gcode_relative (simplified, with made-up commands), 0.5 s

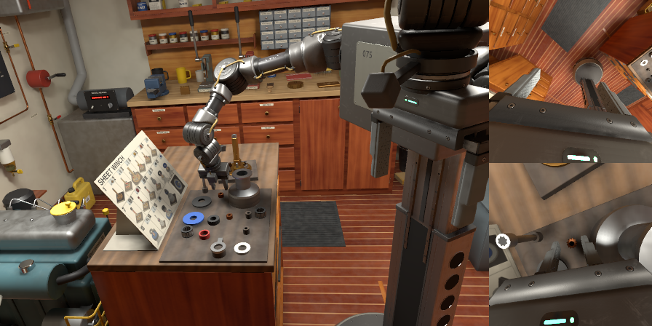R 430 -520 56, -22 -30 -93, -81 59 0, 41. L 467 429 543, 0 0 -100, 0 -100 0, 110. Base. Camera 772 694 771, -31 -84 -44, -92 39 -9

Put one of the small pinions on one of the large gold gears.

T1 G91 G1 X-0.2 Y-0.9 Z-16.3
